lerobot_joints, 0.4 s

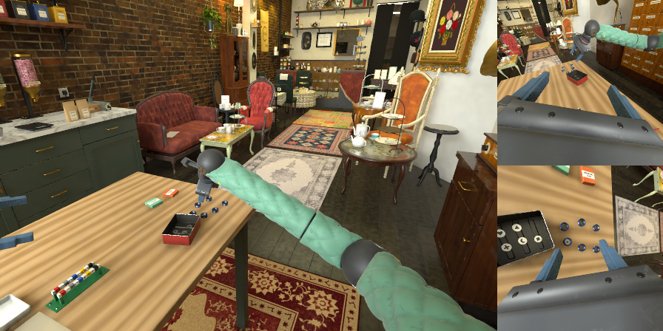R joints 63 23 -52 81 -144 77 -25, 1032 -101 139, 63 9 -77, 73 -41 55, 70. L joints 28 57 -14 109 118 -49 114, 766 328 266, 44 -88 -16, -87 -37 -33, 110. Torso joints 604. Camera 142 -32 605, 89 -24 -39, -26 -96 0
{"right_j1.pos": 63.1, "right_j2.pos": 22.5, "right_j3.pos": -51.9, "right_j4.pos": 80.9, "right_j5.pos": -143.9, "right_j6.pos": 77.5, "right_j7.pos": -25.0, "right_grip.pos": 63, "left_j1.pos": 27.9, "left_j2.pos": 56.9, "left_j3.pos": -14.5, "left_j4.pos": 109.0, "left_j5.pos": 118.2, "left_j6.pos": -49.3, "left_j7.pos": 114.0, "left_grip.pos": 100, "t1.pos": 604.3}

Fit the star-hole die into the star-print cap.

{"right_j1.pos": 60.6, "right_j2.pos": 24.2, "right_j3.pos": -51.1, "right_j4.pos": 85.7, "right_j5.pos": -149.5, "right_j6.pos": 73.0, "right_j7.pos": -22.4, "right_grip.pos": 63, "left_j1.pos": 27.9, "left_j2.pos": 56.9, "left_j3.pos": -14.5, "left_j4.pos": 109.0, "left_j5.pos": 118.1, "left_j6.pos": -49.4, "left_j7.pos": 114.0, "left_grip.pos": 100, "t1.pos": 604.2}
